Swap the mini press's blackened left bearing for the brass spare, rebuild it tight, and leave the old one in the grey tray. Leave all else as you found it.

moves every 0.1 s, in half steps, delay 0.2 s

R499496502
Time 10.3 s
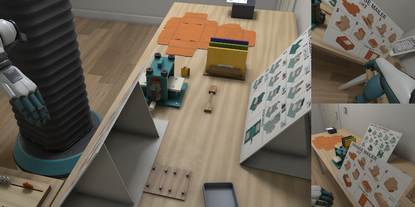C538 R410650439500600500583500444096t515488623i521606624m504606625r487607622l472604602e340615513

hold
Ri501500500r500489501l500498501
Ri502500500m501500500r500458494l502476507
Ri502500500m502500500r502437467l506446496
Rm502500500r503449447l507439468
Rr502476456l505461455
Rl501489465
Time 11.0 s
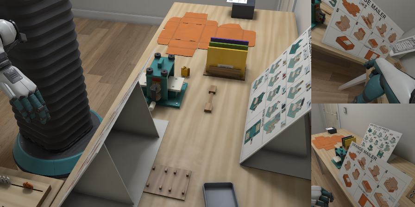C538 R410650439500600500583500444096t515488623i523605624m505606625r488550603l476563606e340615512

Rr500500496l500501484
Rt500501500i501499500m500499500r500501496
R501492504t500512501i500485501m500488500r500501496l501500497
R501484504i500485501
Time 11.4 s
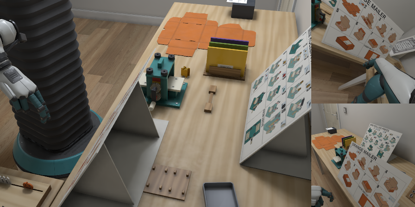C538 R410650439500600500583500444096t515488623i523605624m506606625r490539570l478539562e340615512

R506472508499498504500t500514501i500487500m500488500
R514460515497494510500t500512500i500489500m500488500
R527452522497490518500t500513500i500488500m500488500
R539446532495488524500t500513500i500488500m500488500
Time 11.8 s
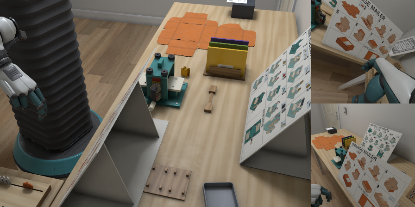C538 R411646439498600500584501445074t515502624i523589625m506593625r490540566l479539560e342615512

R546442536494488527500t500512500i500488500m500488500
R547440539493486531500t500510500i500493500m500488500
R547438541493486531500t500508500i500495500m500495500
R545438540491488531500t500502500i500497500m500495500
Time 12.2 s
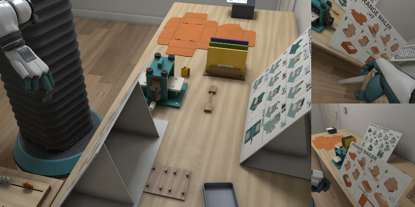C538 R418635445481598495587515452043t515517624i523574625m506577625r490540566l479539560e362613515

R545440540490490528500t500503500m500497500
R545438540490490528500t500506499i500496499m500495499l500500499
R545440540488490528500t502522494i499489497m500489496r500500497l500500498
R544440542486490527500t501509498i500495499m500495498r500500499l500500499
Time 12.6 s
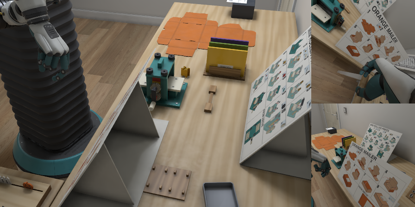C538 R427624452463592487586529458033t515522624i523570625m506571625r490540566l479539560e378609520

R544440542486492527500t500494501i501503501m500503501r500500501
R543442539486494525500t499487503i501507502l500500501
R537448536486494521500t499491502
R531458530487496517500
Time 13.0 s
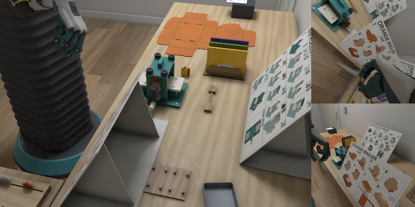C538 R437610461445580475581543460022t516530623i524566625m506567624r490540566l479539559e399597530

R523468521492498514500
R513478514495498509500
R506488508497498503500
hold
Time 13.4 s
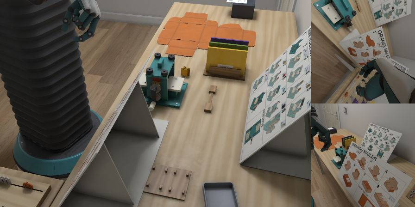C538 R443601466436570468576550458030t515524624i524569625m506569625r490540566l478539560e405592535

R499496504
hold
hold
hold
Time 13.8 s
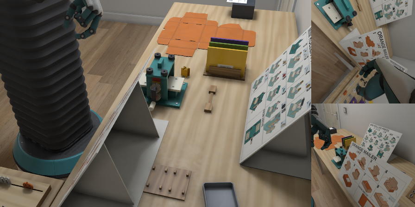C538 R443601466436569467576550459030t515524624i524569625m506569625r490540566l478539560e405592535

R501496504
R500494506
R498492506
hold
hold
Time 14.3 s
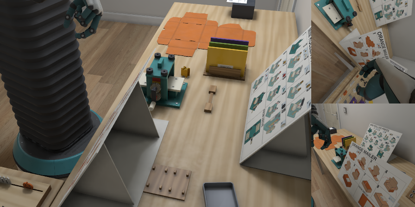C538 R443600467436569467576550459030t515524624i524569625m506569625r490540566l478539560e405592535

hold
B501498501
B506492504
B513483509
B520474514
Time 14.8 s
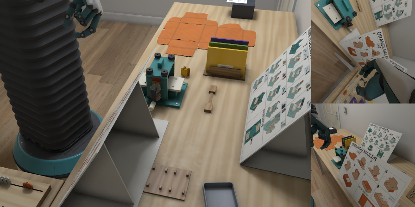C538 R443600467436569466576550459030t515524624i524569625m506569625r490540566l478539560e405592535

B527466519
B532459522
B536453525
B539451527
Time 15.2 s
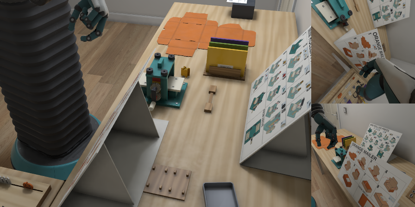C538 R451600455438569463578550462030t515524624i524569625m506569625r490540566l478539560e411592518

B540450528
B540449528
B537453526
B535455524
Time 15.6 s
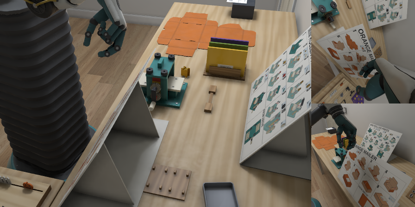C538 R466601434441569459581550469030t515524624i524569625m506569625r490540566l478539560e421592495

B530462520
B525468517
B518476513
B511486508
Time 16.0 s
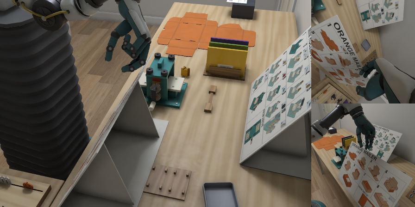C538 R480601418444570455583550475030t515524624i524569625m506569625r490540566l478539560e430592478

B504495503
hold
hold
hold
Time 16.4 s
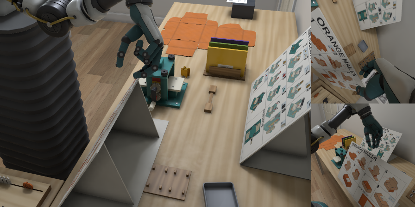C538 R484600415445569453583550476030t515524624i524569625m506569625r490540566l478539560e432592474

hold
hold
hold
hold
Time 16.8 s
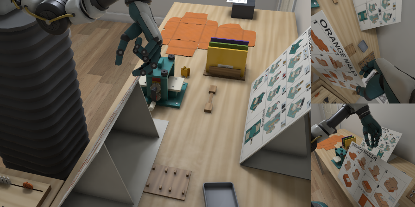C538 R484600415445569453583550476030t515524624i524569625m506569625r490540566l478539560e432592473

hold
hold
R504510495
R510526486
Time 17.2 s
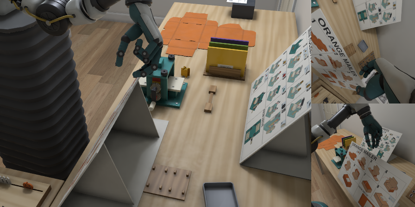C538 R484600415445569453583550476030t515524624i524569625m506569625r490540566l478539560e432592474

R513540483
R510546486
R497544495
R484538504498498499500
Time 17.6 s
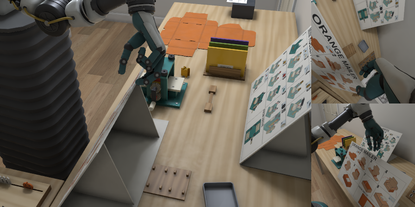C538 R487607412445569454583550476030t515524624i524569625m506569625r490540566l478539560e431593472

R483528508
R488516507
R493506504
hold
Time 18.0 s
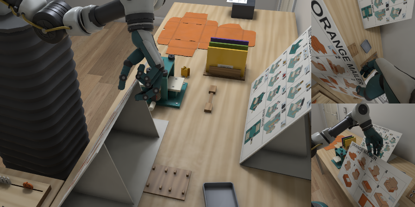C538 R484615411446569452584550477030t515524624i524569625m506569625r490540566l478539560e428599473

hold
R499496502t500505500i500495500m500496500
hold
Rt500505500i500495500m500495500
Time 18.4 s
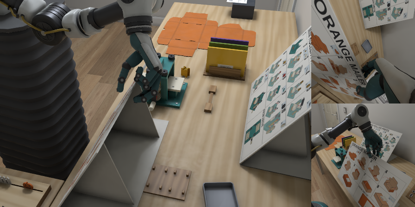C538 R484616411445569453583550477028t515525624i524568625m506569625r490540566l478539560e428599473

Rt500504500i500495500m500495500
Rt500504500i500495500m500495500
Ri500495500m500495500
Rt500504500i500494500m500495500
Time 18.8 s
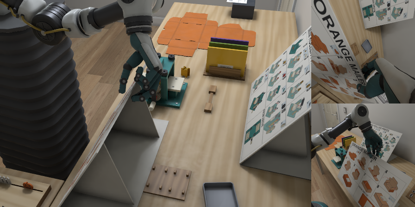C538 R484616411445569453583550477016t515531624i524561626m506562625r490540566l478539560e428599473

Rt500504500i500494500m500495500
Rt500504500i500494500m500495500
Rt500504500i500499499m500495500
Rt500504500m500495500
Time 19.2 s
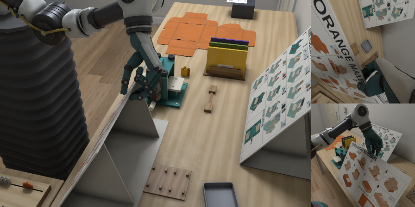C538 R484616411445569453583550477006t515535624i524556626m506557625r490540566l478539560e428599473

Rt500504500m500496500
Rm500500499
Rt501514495i498493498m500493496r500501498l501500499
Rt503528486i497486495m499485491r500500497l501500497
Rt505537478i495481491m498479487
Rr500500497l501500497
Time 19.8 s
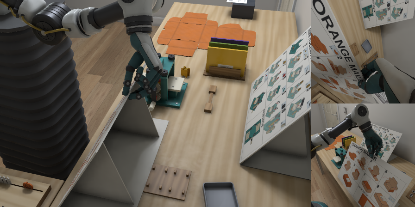C538 R484616411445569453583550477000t515540624i524555625m506554626r490540566l479539559e428599473

R497494503m500479487r500500497l501501497
R490490505500502500500t504537478m498480488r500500497
R483486508500504500500r500500497l500500498
R477482506500506500500t504537478m498481488r500501497l500500498
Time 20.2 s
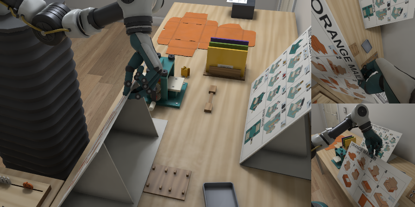C538 R484616411445569453583550477000t517541624i528552624m506552625r490540562l479540555e428599473

R475480507500506500500
R477476508500506500500
R481472507r500501498l500501498
R490470505
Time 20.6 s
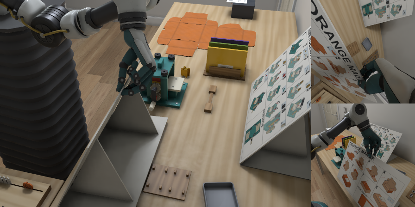C538 R479613412444569455583549473000t517540624i528552624m507552625r490541559l479540553e427601473

R497470503499502502500
R499478504i491483491m498482489r499501499l500501499
R499488504
hold
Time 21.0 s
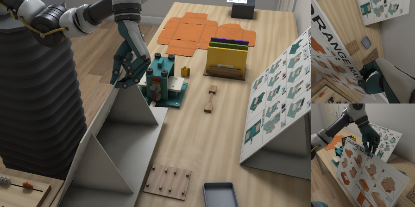C538 R477609413443569456582550472000t517540624i528552624m507552625r490541557l478541551e427600473

hold
R494496486
R489496468
R482496447
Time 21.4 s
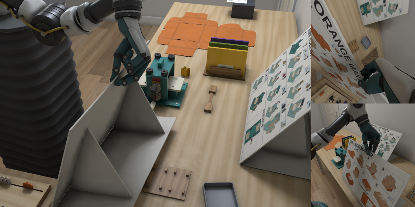C538 R477608413443569456582550472000t516540624i525553625m506551625r490542556l478542551e427599472

R478498431
R476498424500498500500
R476498424i494480490r500501499
R476498426
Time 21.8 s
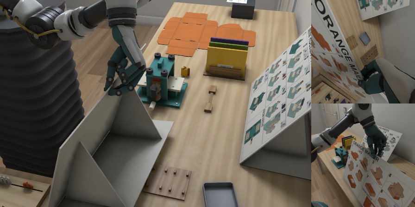C538 R473608399443569456582550472000t516540624i525553625m506551625r490542556l478542551e424598462

R476498426500498500500
R476496424
R478496427
R479498438
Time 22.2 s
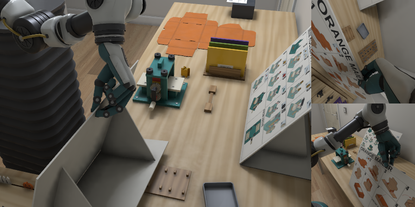C538 R468609382443569456582550473000t516541624i524554625m506551625r490543556l478542550e421594451

R483498451
R493506475498498499500
R502514494
R510516501500498500500
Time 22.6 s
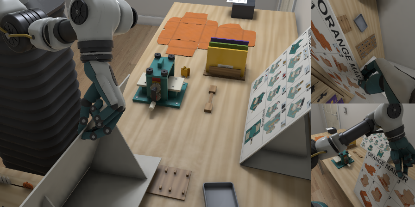C538 R465610370443569456582551473000t516541624i524553625m506551625r490543556l478542550e419590446

R517510499500496500500
R520508495
R521508494498496499500
R519508493498496499500
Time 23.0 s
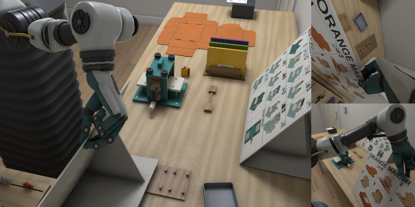C538 R468614368444569454583550475000t516541624i524553625m506551625r490543556l478542550e421587445

R518510497500496500500
hold
R507508506i496483491m499484491
hold
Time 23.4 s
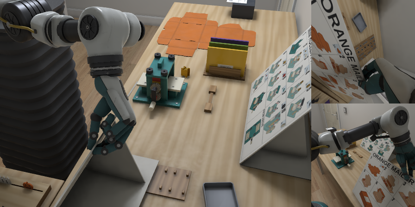C538 R471614365445569453583550476000t515540624i523551624m506551625r490543556l478542550e423582445

hold
R500508508t505530485i498487494m499488493
Rt502511496i500495498m499496497
Rt501499500i501501500m500501500
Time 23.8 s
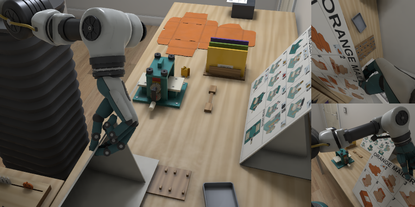C538 R472615365445569453583550476000t513540624i521552624m506551625r490543556l478542550e423582445

Rt501497500i501503500m500503500
Rt502497499i501506500m500506500
Rt502488500i501516501m500516500r500499504l500499503
Rt502487500i502512501m500513500r500499503
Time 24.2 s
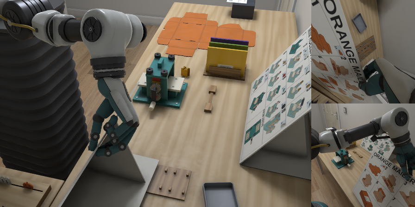C538 R472616365445569453583550477002t513536624i522553624m506553625r490543556l478542550e423582446

Rt501490500i501508501r500498507l501498506
Rt501497500r500499504l501499503
hold
R499494504r500500502l500500502
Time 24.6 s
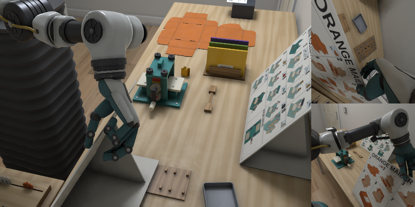C538 R472616366445569453583550477029t515523624i523566625m506567625r490541561l478540555e423583446

R504490507t500502500r500500502
R509482513r500500502
R517472520t499503500r500500502l500500502
R522466525
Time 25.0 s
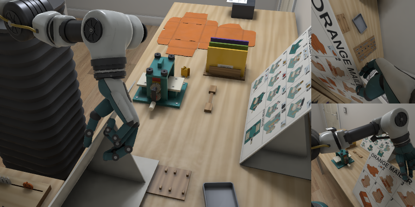C538 R472615366445569453583550476028t516523624i523567625m506567625r490541564l478539558e424582446

R519470522t499503500
R510478515l501500501
R504488509t500501500
hold
